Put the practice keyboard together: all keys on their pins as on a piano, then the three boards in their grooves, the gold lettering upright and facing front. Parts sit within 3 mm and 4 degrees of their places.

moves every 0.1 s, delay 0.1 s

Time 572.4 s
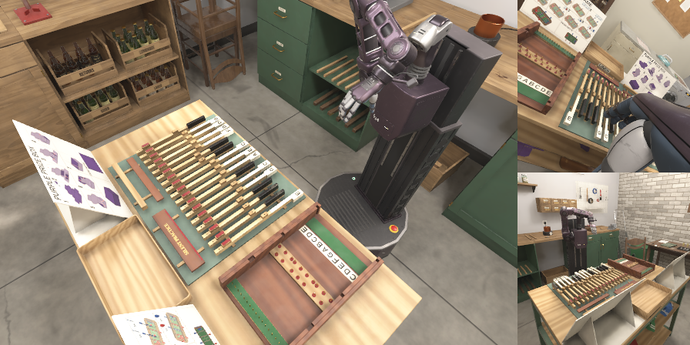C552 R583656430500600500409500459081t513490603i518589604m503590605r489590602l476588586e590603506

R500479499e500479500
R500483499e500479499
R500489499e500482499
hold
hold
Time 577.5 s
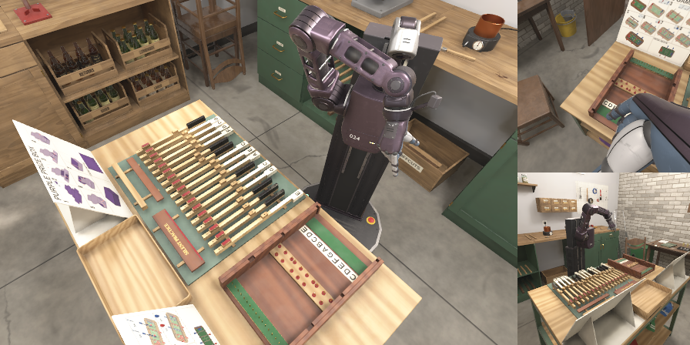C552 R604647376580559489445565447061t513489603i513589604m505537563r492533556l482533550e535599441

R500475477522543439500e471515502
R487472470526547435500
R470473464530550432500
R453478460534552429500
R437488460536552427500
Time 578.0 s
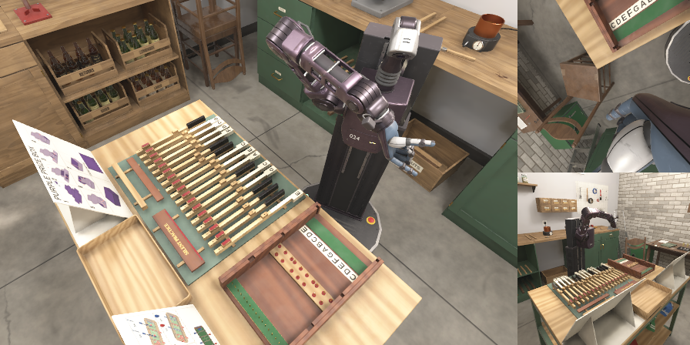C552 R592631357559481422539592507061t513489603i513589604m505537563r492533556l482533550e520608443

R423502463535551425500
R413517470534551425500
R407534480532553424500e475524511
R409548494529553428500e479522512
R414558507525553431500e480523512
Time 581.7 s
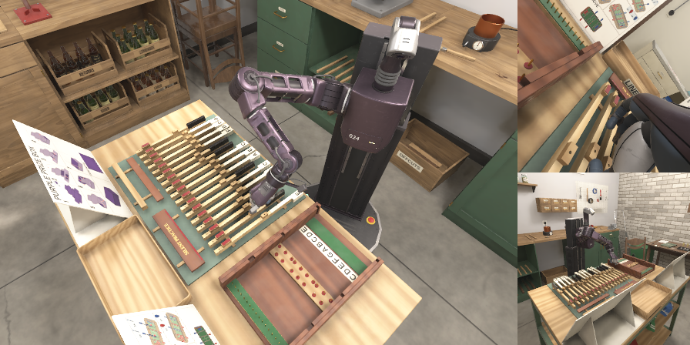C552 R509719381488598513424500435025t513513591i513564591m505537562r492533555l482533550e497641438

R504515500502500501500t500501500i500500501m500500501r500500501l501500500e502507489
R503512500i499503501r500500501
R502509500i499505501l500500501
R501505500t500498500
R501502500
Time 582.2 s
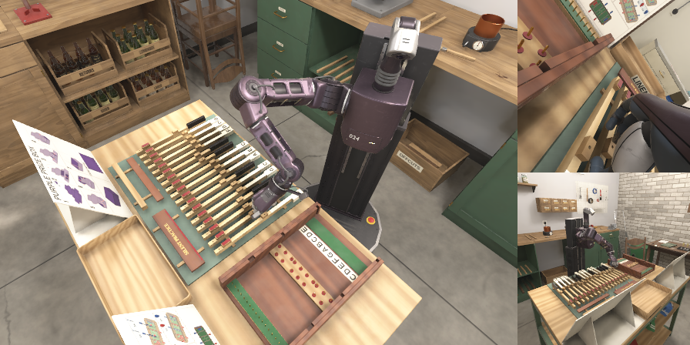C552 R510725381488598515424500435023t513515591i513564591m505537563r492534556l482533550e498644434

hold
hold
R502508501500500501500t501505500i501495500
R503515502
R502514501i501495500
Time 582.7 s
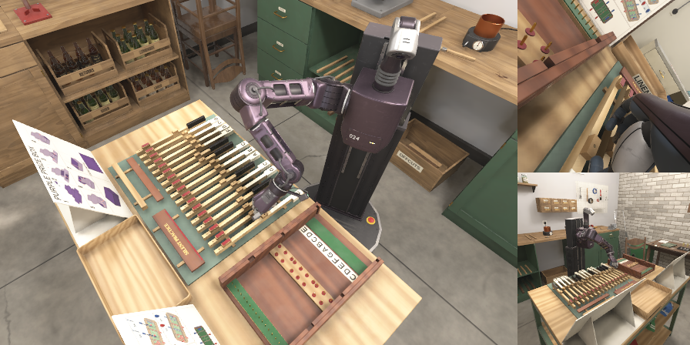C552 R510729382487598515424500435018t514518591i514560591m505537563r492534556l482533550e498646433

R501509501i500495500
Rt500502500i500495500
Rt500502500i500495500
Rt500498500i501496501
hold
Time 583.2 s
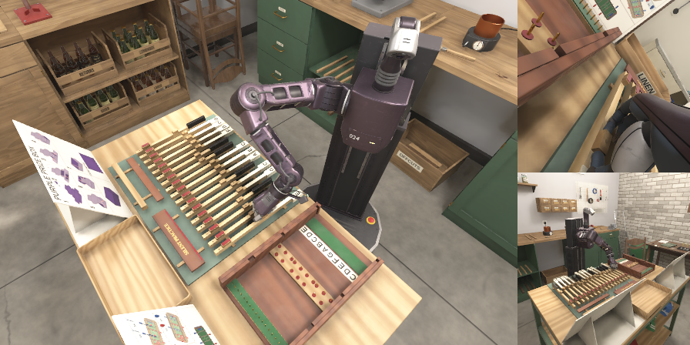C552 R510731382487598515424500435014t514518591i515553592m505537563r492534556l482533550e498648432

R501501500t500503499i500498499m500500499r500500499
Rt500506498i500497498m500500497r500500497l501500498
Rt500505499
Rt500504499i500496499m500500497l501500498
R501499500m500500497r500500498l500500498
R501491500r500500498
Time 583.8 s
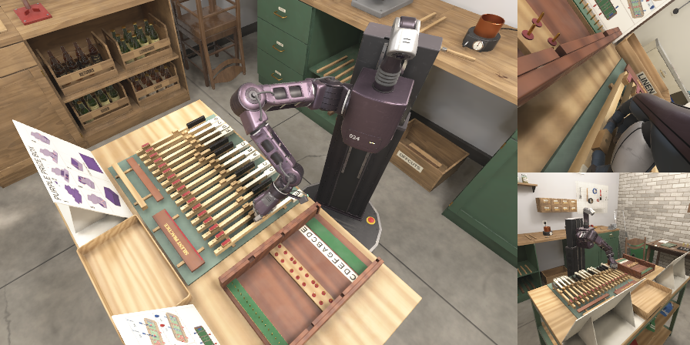C552 R510731382487598515424500435011t514522591i515554591m505537558r492534553l482533548e498648432

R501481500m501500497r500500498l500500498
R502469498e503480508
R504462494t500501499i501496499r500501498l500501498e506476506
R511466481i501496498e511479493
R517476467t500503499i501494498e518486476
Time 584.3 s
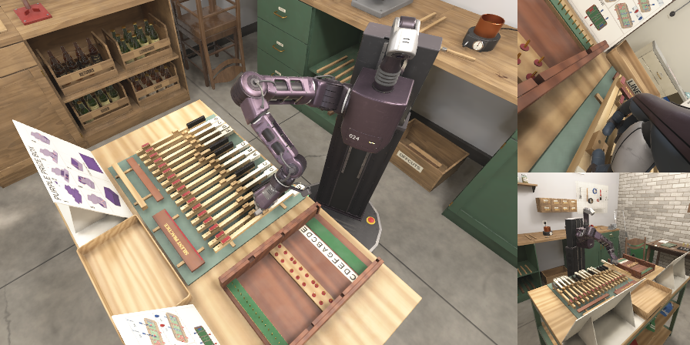C552 R513715376487598515424500435010t514522590i515553591m506537555r492534550l482534545e500638434

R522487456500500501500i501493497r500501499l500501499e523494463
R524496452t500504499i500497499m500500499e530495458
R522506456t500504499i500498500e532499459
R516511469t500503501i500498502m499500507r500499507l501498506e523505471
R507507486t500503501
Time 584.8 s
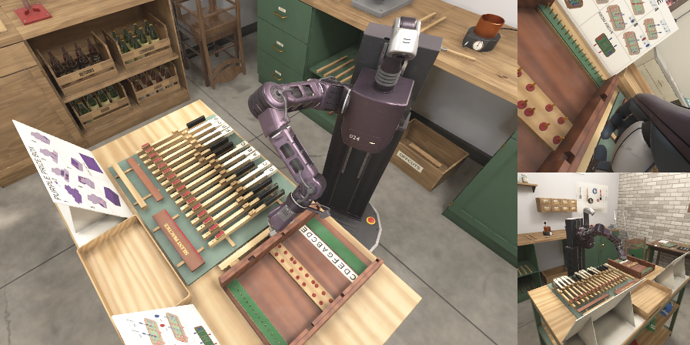C552 R523716356486598516424500435001t514528590i516547591m505536559r492534553l482533547e515637414

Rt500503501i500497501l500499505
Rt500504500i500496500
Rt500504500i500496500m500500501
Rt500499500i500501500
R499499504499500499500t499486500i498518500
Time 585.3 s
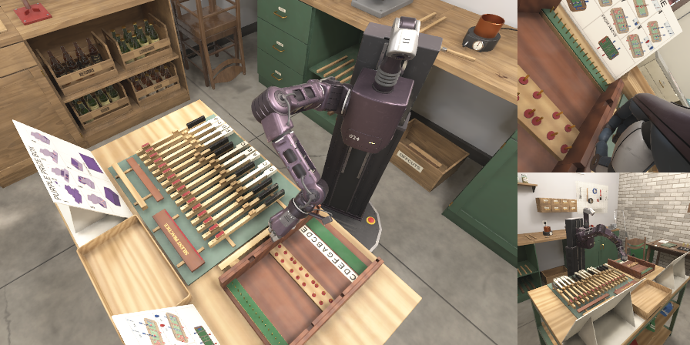C552 R523716356486598515424499435000t514532591i516544592m505536562r492534556l482533550e515638414

R497499509497500496500t499483500i498520500
R494500516494501494500
R492500520492501492500
R491501522492501491500
R492502521492500491500
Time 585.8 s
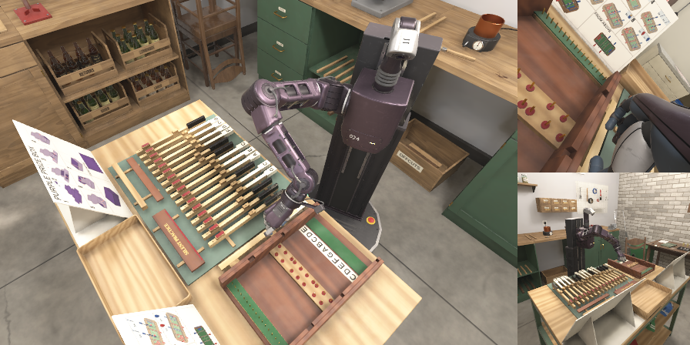C552 R519717364500600503423502436023t513515591i514564592m505536562r492534556l482533550e505638426

R494510517494500493500e477519528
R497519512495501495500e481529518
R499525506497501497500e486530510
R501526501
R502524499
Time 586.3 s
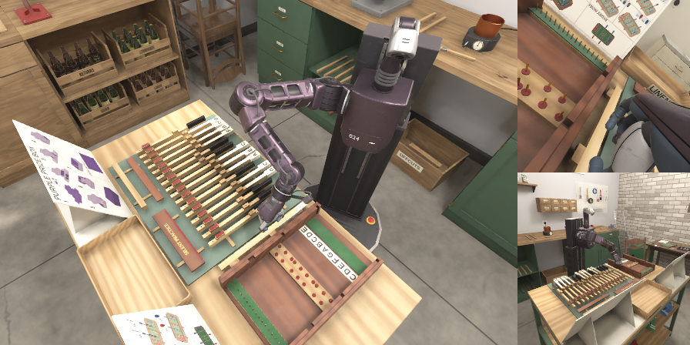C552 R517726368507600497423503437023t513515590i514564592m505536562r492534556l482533550e497651434

R503520499
R502513500
R501505500
hold
hold
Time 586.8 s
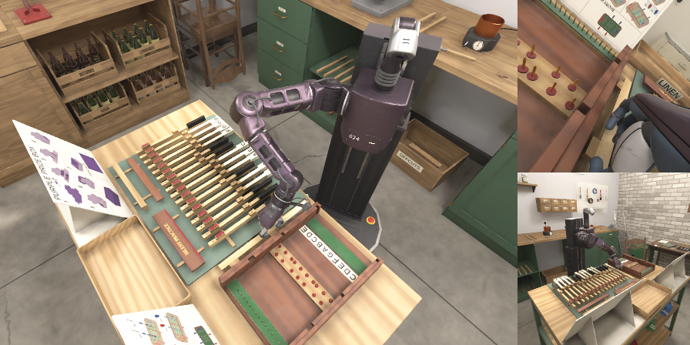C552 R518732368507600497423503437023t513515590i514564592m505536562r492534556l482533550e497655432

R502508499t500505500i500495500
R503516498
R502516498i500495500
R501511499t501502500i501495500
Rt501502500i501495500
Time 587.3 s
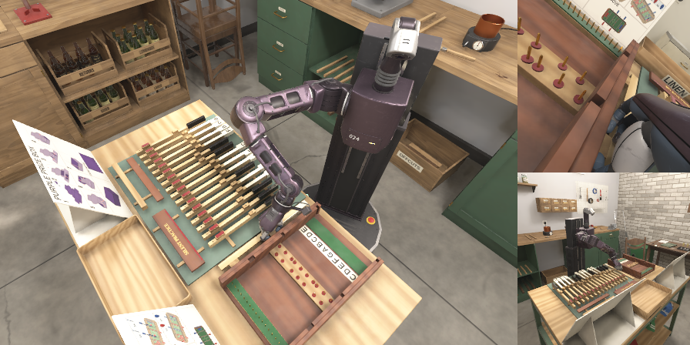C552 R518739367507600497423503437014t514520591i514557592m505536562r492534556l482533550e497659429

Ri501495500
Rt500499500i501495500
Ri500499499r500500499l500500499
Rm500500499
hold
Rt500502500i500499500r500500499
Rm500500499
R501500500
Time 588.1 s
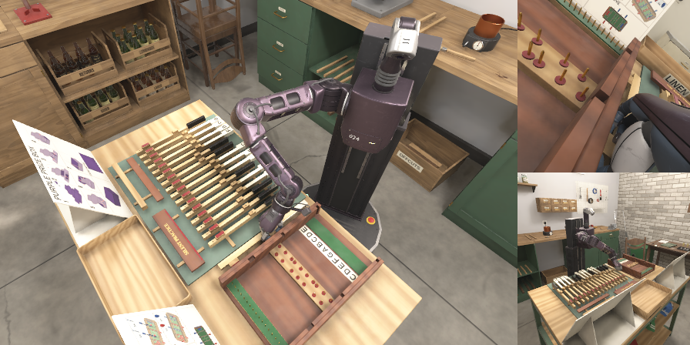C552 R518739367507600497423503437013t514520591i515554592m505537561r492534554l482533549e497659429

hold
hold
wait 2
R501500501
hold
hold
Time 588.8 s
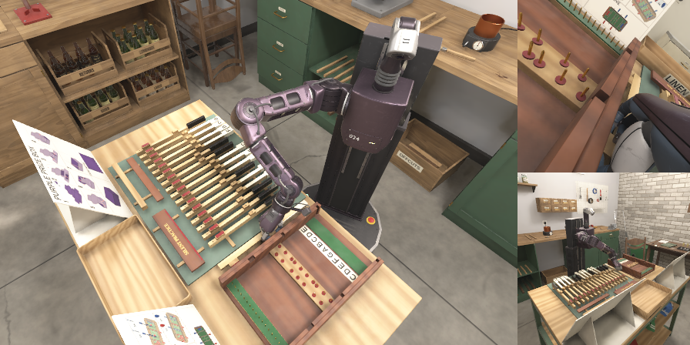C552 R518739367507600496423503437012t514520591i515554592m505537561r492534554l482533549e497659429

hold
R500495501
R499489502
R498485503
R498483504
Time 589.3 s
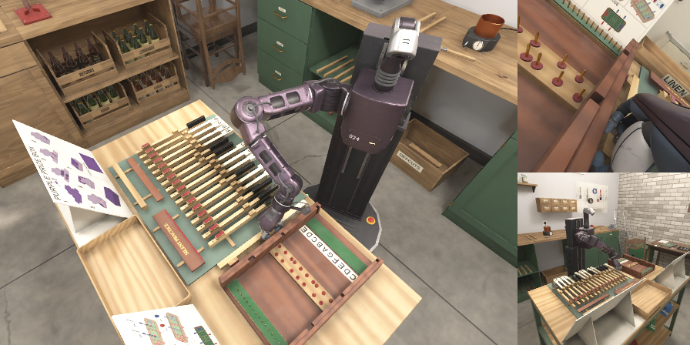C552 R518736368507600496423503437012t514520591i515554592m505537561r492534554l482533549e496657431

R498483504500499501500
R498483504501499502500
R497485505502500503500t500501499i500498499l500500499
R496485506502500503500
R498488505502500503500t500505500i500495500m500500502r500500501l500500501
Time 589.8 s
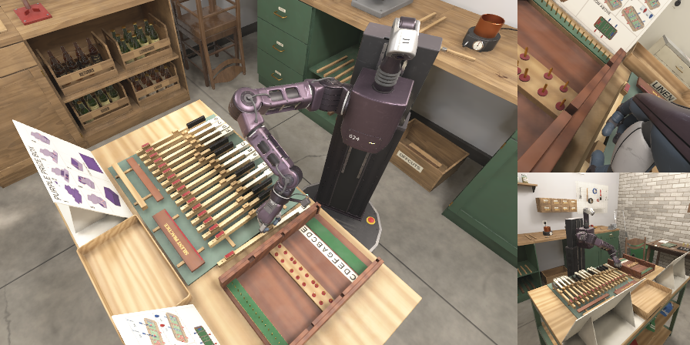C552 R516728370504600498423501436011t514521590i515553591m505536561r492534554l482533549e495652436

hold
Rt500504500i500495500
Rt500503500i501495500
Rt500503500i501495500
Rt500503500i501495500
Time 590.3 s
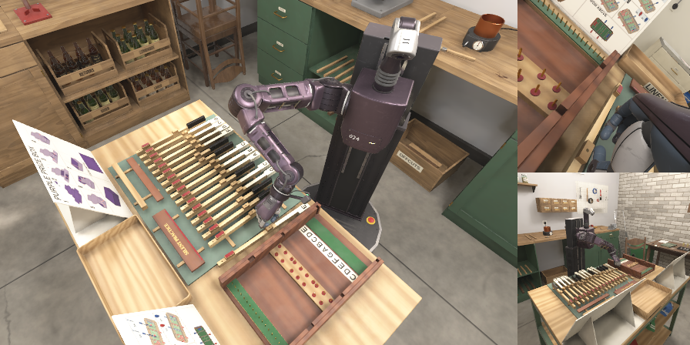C552 R515726371502600499423501436001t515527591i516546592m505536562r492534555l482533550e496651436

Rt500504500
Rt500502500i499500500
R501500500501500501500t499489500i498518500
R501501500502501502500t499485500i497521499
R501503500503501503500t499487500i498517499
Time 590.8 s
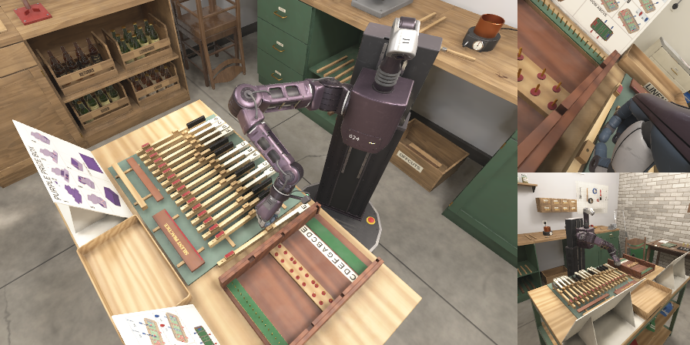C552 R515726371500600501423501436013t514521591i514557592m505536563r492534555l482533550e496651435

R501505500504501504500
R502505500505501505500
R502505500506501505500
R502506500505501504500
R501506500505502504500e509497485
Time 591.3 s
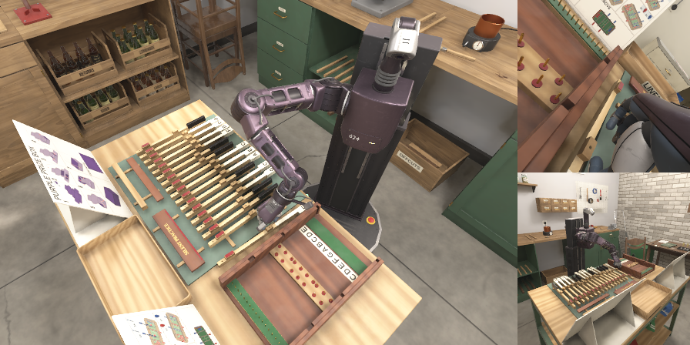C552 R515728371493599509422500438023t513515591i513564591m505536563r492534555l482533550e499652428

R501504500505502504500e510494485
R502503500504501504500e510493487
hold
R501500500501500501500
hold
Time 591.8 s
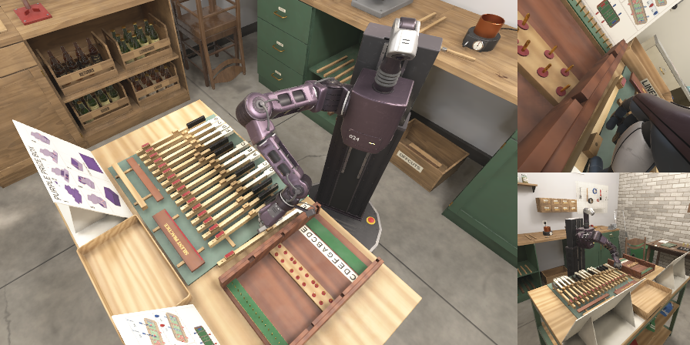C552 R515731372488598516420500439023t514515591i513564591m505536563r492534555l482533550e503649423

hold
R501501500t500501499i500499500
R500505500t501505499i501495500
R500509500t501505500
R501509501t500503500i500495500
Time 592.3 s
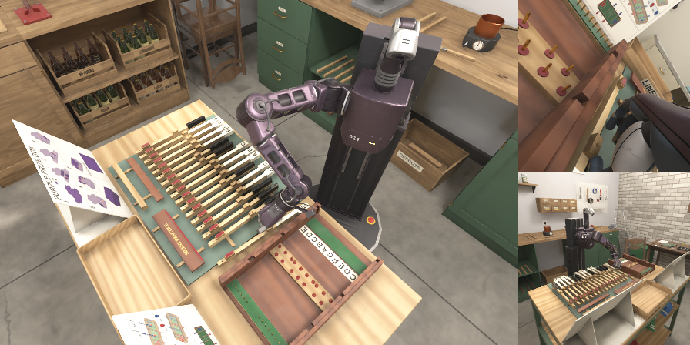C552 R515733371488598516420500439017t514518590i514561591m505536563r492534555l482533550e503651422

R501507501t500502500i500495500
R501504500t499497500i500495500
Ri501495500
Ri501495500
Ri501495500
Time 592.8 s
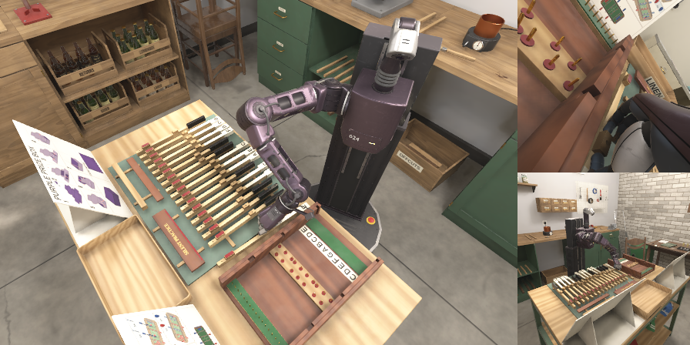C552 R515735371488598516420500439016t513517590i515554591m505536563r492534555l482533550e503652422

Rt500501500i499500500
Rt501504499i500499499m500500498r500500499l501500499
Rt500505499i500498498m500500497r500500497l501500498
Rt501505499i501496498
R501498501m500500497l501500498
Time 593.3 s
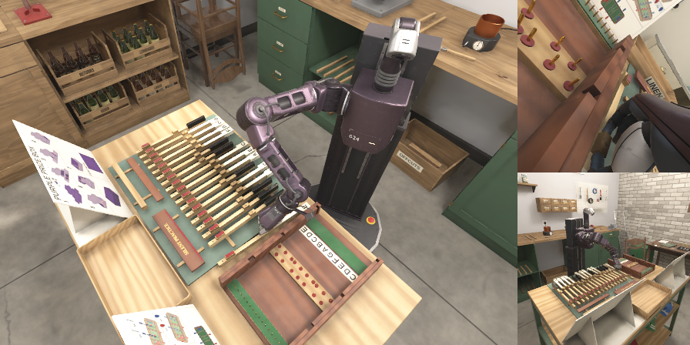C552 R515735371488598516420500439012t514520590i515553591m505537560r492534553l482533548e503652422

R501491501t500503499i501495499r500500498l500500498
R501483500m500500497r500500498l500500498e501487503
R501472500r500500498l500500498
R502465499e504473507
R504462495m500500498r499501498l500501499e510468504
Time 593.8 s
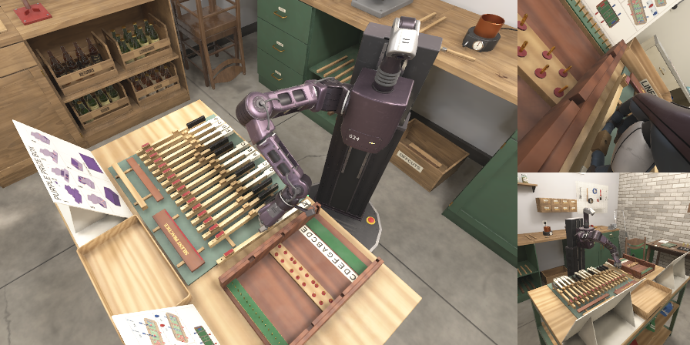C552 R515724371488598516420500439011t514521591i515553592m505537556r492534550l482533546e503644424

R508464488500499501500e512473499
R513473475500498501500e516485487
R518486464500497501500m500501499r500501499l500501499e520496476
R519503463500497500500e520507471
R516515470e516514474
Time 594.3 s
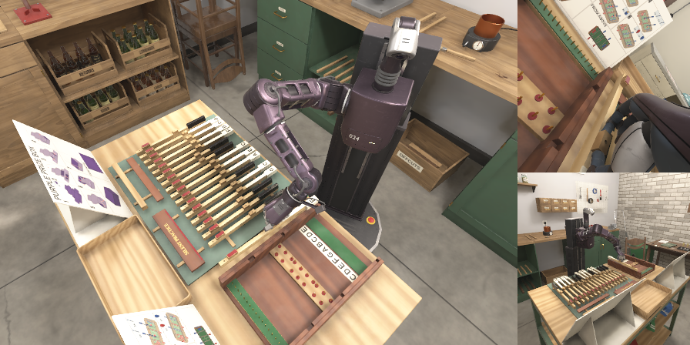C552 R521714358487598515423500436012t514521591i515553592m505537554r492535548l482534544e512638416

R509519483499499500500e510515482
R504518494499499501500
R502511500
hold
hold
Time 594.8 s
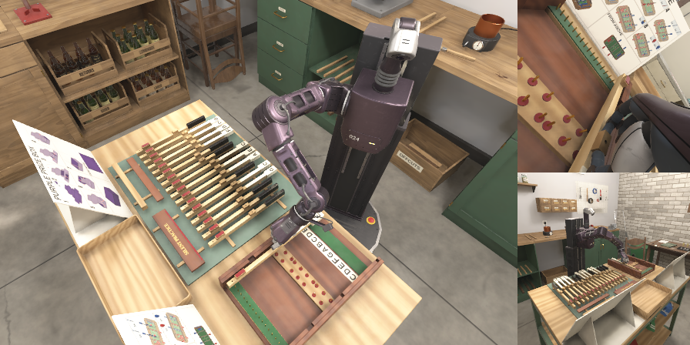C552 R524722353486598515423499436012t514521591i515553592m505538554r492535548l482535544e515643410

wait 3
R502498500
hold
hold
R501499501
hold
R501499501
R500499503499499500500
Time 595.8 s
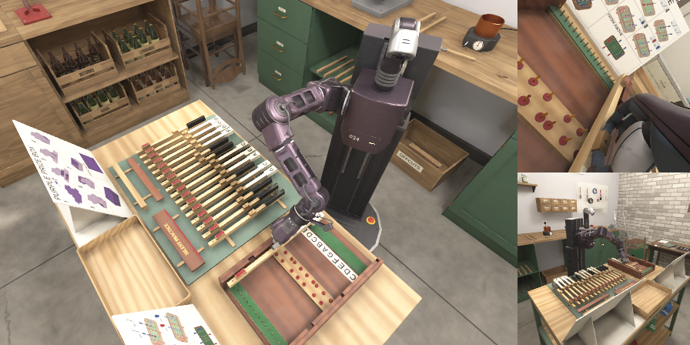C552 R524721353486598515423499436012t514521591i515553592m505538554r492535548l482535544e515643411

R499498506498499499500
R498499506
R498500504500500499500
R499503501501500499500
R501505500
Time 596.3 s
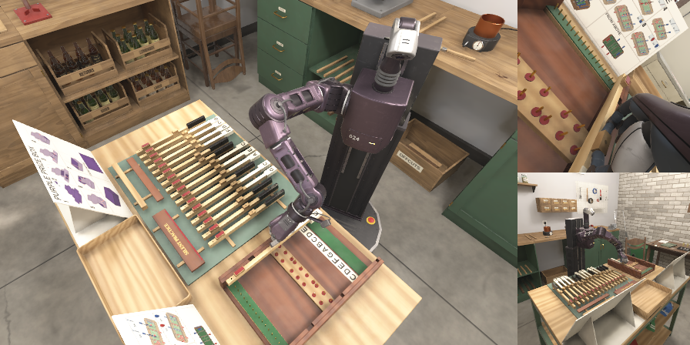C552 R522722355487598513424499435012t514521591i515553592m505538554r492535548l482535544e513643413

R502508500
R502509501
R501510501499499501500
R501509501498499502500t499501499i501494497
R502506501
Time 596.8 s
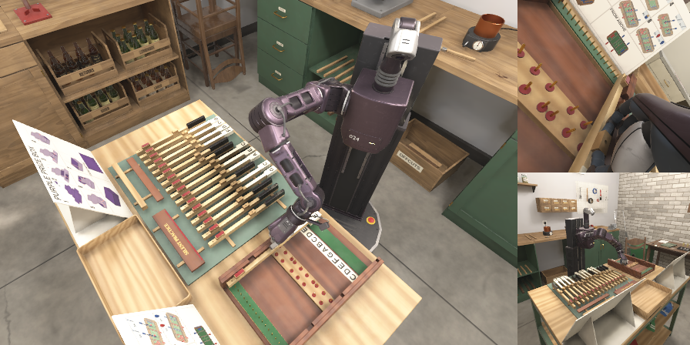C552 R522726355487598513425498434012t515521591i515553592m505538554r492535548l482535544e513647412

hold
R501500501
hold
Ri501496498
Rt500501500i500499500
Rt500499500i500501500
Rt499496500i499503500
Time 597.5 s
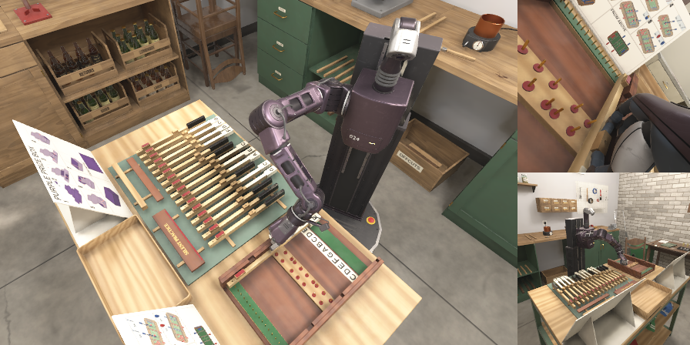C552 R523727355486598512425497434013t515520591i515554592m505538554r492535548l482535544e513647411

Rt499494500i499505499
Rt497491500i498511499m500500502r500499502l500499502
Rt497492500i499508500m500498505r500498503l500498503
Rt497494499m500498506r500499505l501498503
Ri500501500m500499507l501499502
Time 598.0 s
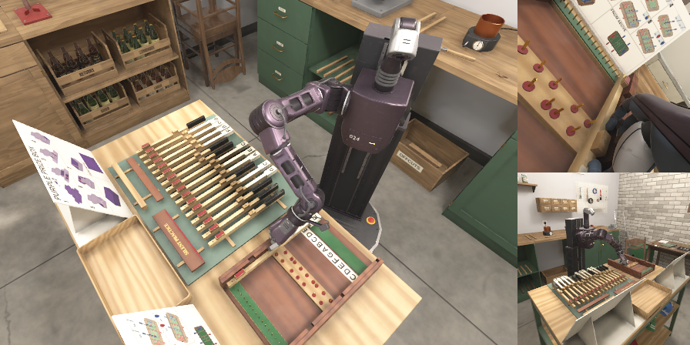C552 R523727355486598512424497435027t514510591i514564592m505535559r492534552l482532547e513647411

Rt498498499m500500506r500501503
R500499501t499499499m500501505r500500502l500500501
R500492501t499500499m500503504l500500501
R499484502m500502504l500500501e500488505
R494478509499500499500t499501499m500501499r500500501l500500501
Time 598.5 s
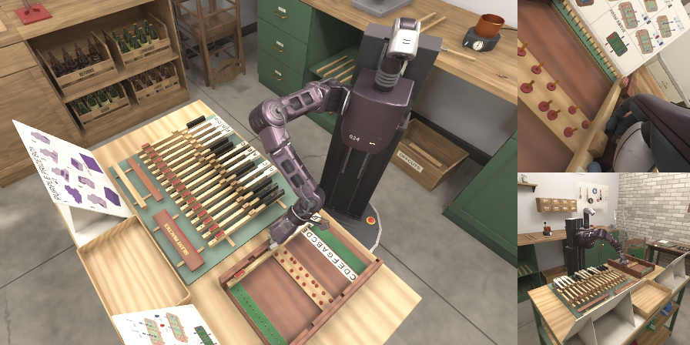C552 R522723355486598512424497435028t514510591i514564592m505537566r492534555l482532549e513644412

R488476518498500498500m500499497
R479484529497500496500t501503499l500500501
R472495537496500495500t501504500
R470501541495500494500m500500499
R472503541495500494500e468516561
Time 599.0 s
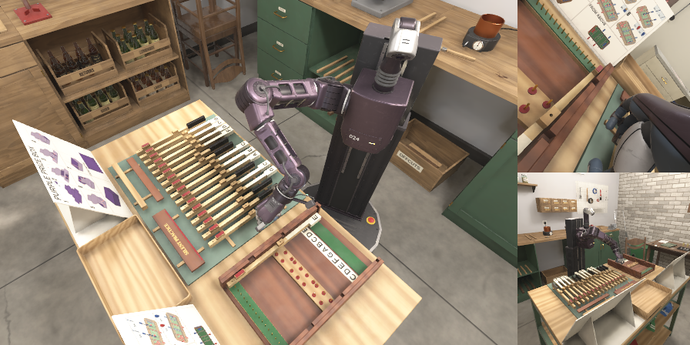C552 R510718371494600505424499435024t514514590i514564592m505536563r492534556l482532550e499642434

R474508537496501495500e472529559
R478515530497501496500e480534549
R486518519498500498500e488528533
R495517509499500499500
R500510502
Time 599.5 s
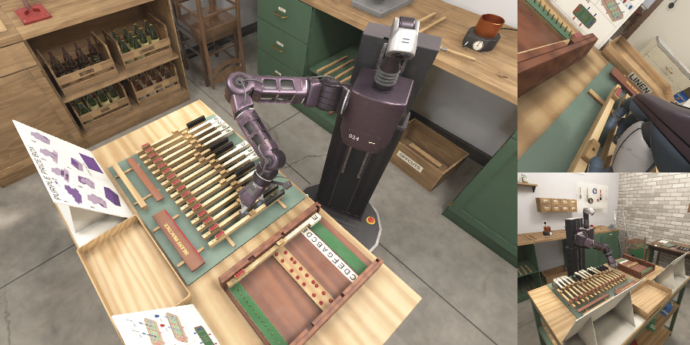C552 R501726384500600500424500435023t514514590i514564592m505537563r492534556l482532550e490655455

hold
hold
hold
R500505500t500503500i500495500
R500510499
R500511499i501495500
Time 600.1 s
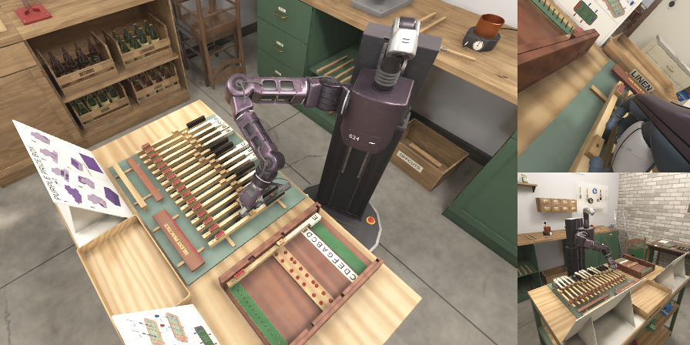C552 R500728384500600500424500435021t514516591i514562592m505537563r492534556l482532550e490657454

R501507500t500502500i500495500
R501503500t500502500i500495500e499506502
R502501500t501503500i501495500
Rt501504500i501495500
Rt501504500i501495500
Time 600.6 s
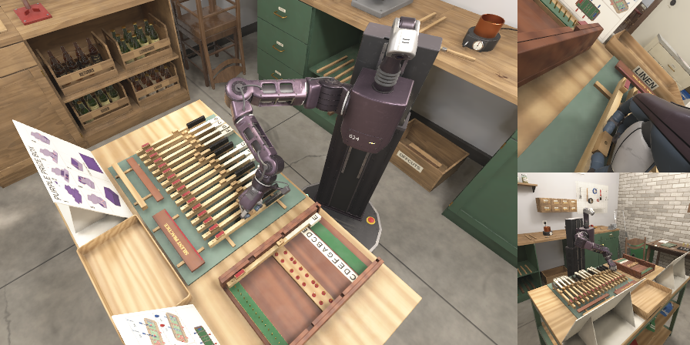C552 R500731384500600500424500435013t514520591i515555592m505536563r492534556l482532550e490659454

Rt500500499i500499499
Rt500503499i501496498m500500498r500500498l501501499
Rt500503498m500500497l501500498
Rt500505499i501495498r500500497l501500498
R500498500m500500497l500500498
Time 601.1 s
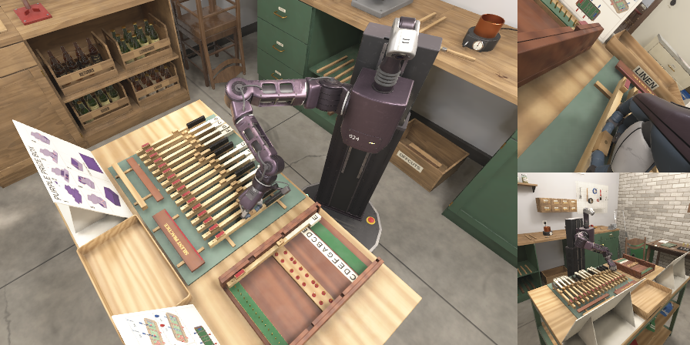C552 R501731384500600500424500435011t515521590i515554592m505537560r492534554l482533548e490659454

R500490500r500500498l500500498
R501480500m500500497r500500498l500500498
R503469499
R505463494m500500497r500500498l500501498
R511467481500500501500e505482484
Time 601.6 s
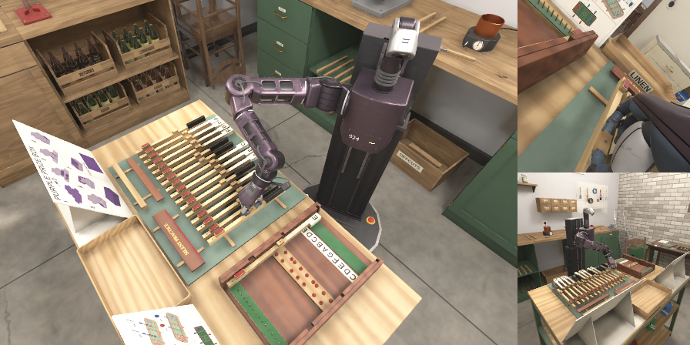C552 R501719383500600500424500435011t515522591i515554592m505537556r492534551l482533545e490654456

R519477468e509480466
R525487457t500503498m500501499r500501499l500501499e514484453
R527494453e518491448
R528498452499500500500e521496449
R528499453e523498453
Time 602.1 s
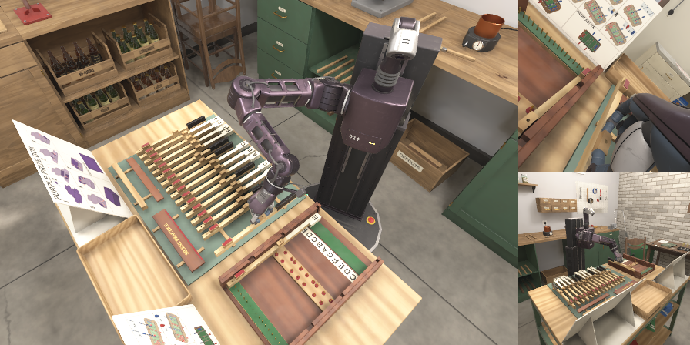C552 R513712361500600500424500435011t515522591i515554592m505538554r492535549l482534544e498647432

R525507459r499501499
R521515466499500501500
R512520480
R505519492
R501512499
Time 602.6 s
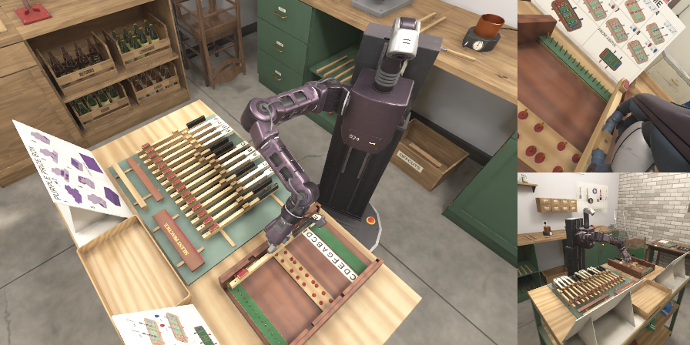C552 R522719346499600500424499436011t515522591i515554592m505538554r491536548l482534544e507652416

hold
hold
hold
R500499503
R499499505499500499500
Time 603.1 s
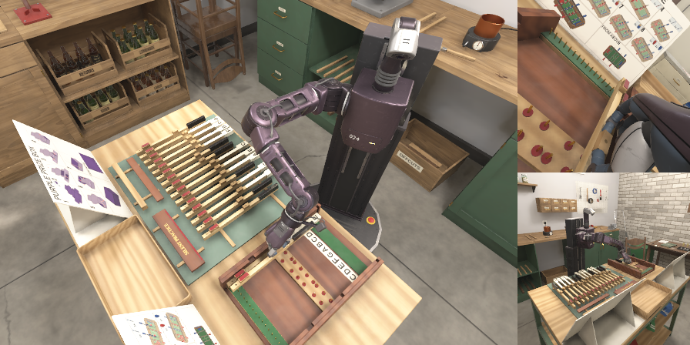C552 R521721347499600499424499435011t515522591i515554592m505538554r491536548l482534544e506653417

R498499505
R498500503501500499500
R500502501
R501505500501500499500
R501508500
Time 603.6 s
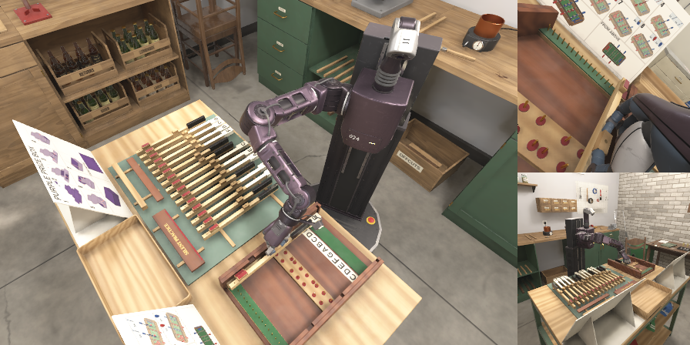C552 R521723348501600500424501436011t515522591i515554592m505538554r491536548l482534544e505654418

R501510501
R502510501499499501500
R502509501498499502500e501503498
R502505501
hold
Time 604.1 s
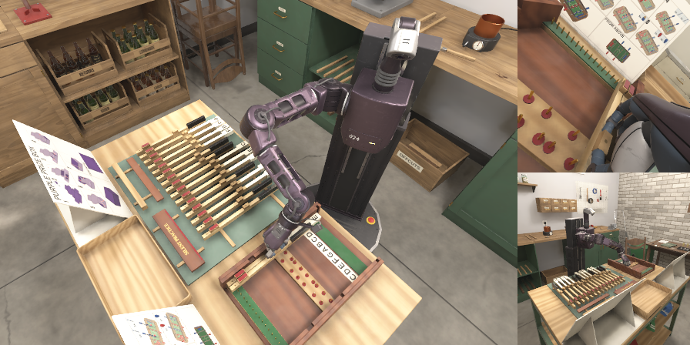C552 R521727348500600498424499435011t515522591i515554592m505538554r491536548l482534544e505656417

hold
R501500500t500502499i500495498
Rt500501500i500498500
Rt500499500i500501500
Rt499496500i500503500
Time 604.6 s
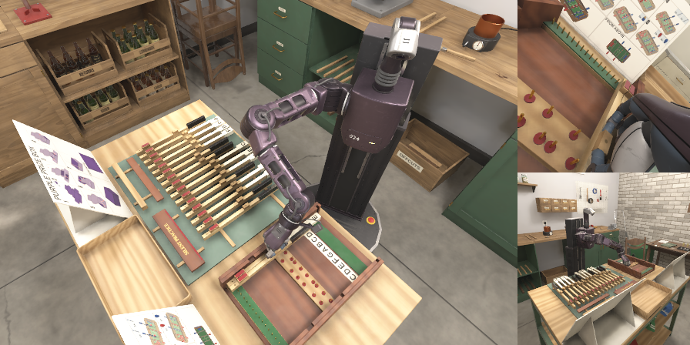C552 R521727348500600498424499435013t515521591i515556592m505538554r491536548l482534544e506656417

Rt499495500i500505500
Rt499491500i499510499m500499504r500499502l500499503
Rt499494500i499507499m500500505r501498503
R501499501m500500505r501498503
Rm500500504r500498503
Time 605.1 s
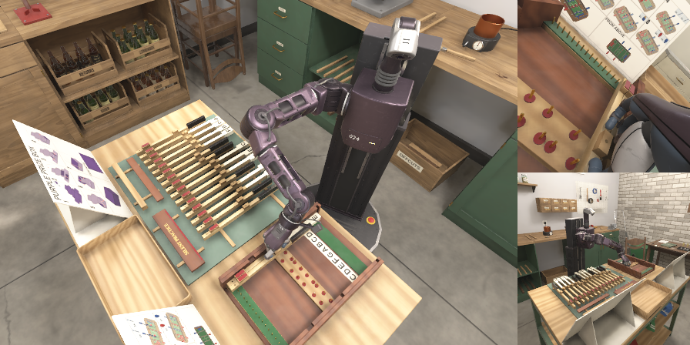C552 R521728348500600498424499435025t514513591i514564591m505537559r492534551l482533546e505656417

Rm500499503r500500502l500500501
R501498500r500500502l500500501
R501490500m500500501l500500501
R500482502r500501502l501499503
R494476511t500502500
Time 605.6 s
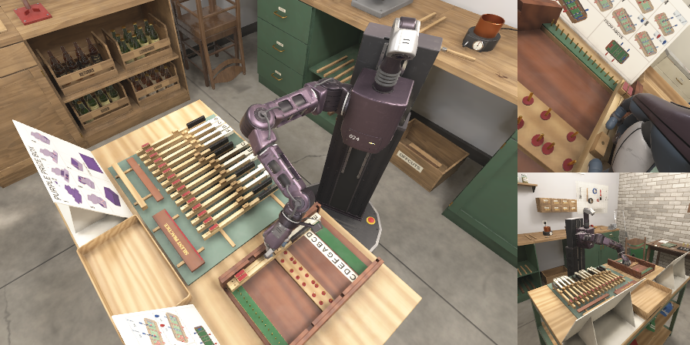C552 R520724348500600498424499435025t513513591i514565591m505536562r492533554l482533548e505654418

R486477522l500500501
R478485533e481489535
R473495541e479496542
R472499545l501500501e479501548
R471500545501501500500e481504551
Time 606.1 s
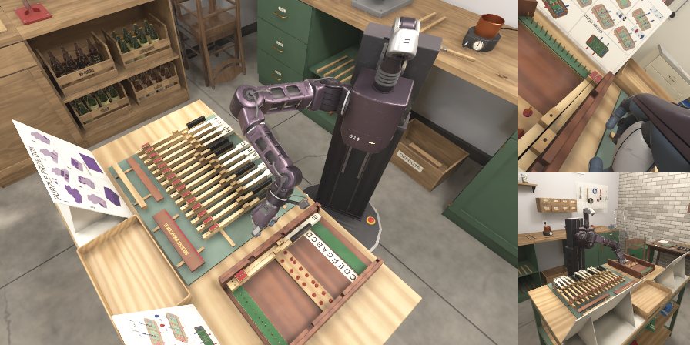C552 R508718366500600498424498435023t513515591i514565591m505537562r492534555l482533550e495651438

R471500545e485507552
R471501544e488508556
R471501544
R472500544
R471500544
